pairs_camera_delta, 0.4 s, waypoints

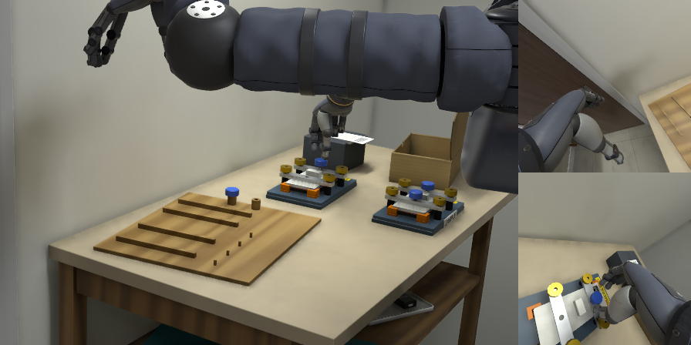R 136 -50 1886, -6 95 29, -19 -30 94, 38, tips 15 20 125, 24 74 126, 7 74 126, -10 41 66, -21 39 59. L -177 -162 1262, -6 96 29, 95 14 -28, 96, tips 15 12 123, 21 -106 124, 4 -106 125, -13 -107 122, -28 -104 102. Base. Camera 578, 6 -96 -29

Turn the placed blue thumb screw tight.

R: position x=+0 y=+11 z=+2 rotation rx=+0.0 ry=+0.0 rz=+0.0 thumb thumb_x=+0 thumb_y=+0 thumb_z=+0 index index_x=+0 index_y=+0 index_z=+0 middle middle_x=+0 middle_y=+1 middle_z=+0 ring ring_x=+0 ring_y=+0 ring_z=+0 little little_x=+0 little_y=+0 little_z=+0 | L: position x=+0 y=+0 z=+0 | base forward=+0 left=+0 turn_left=+0.0
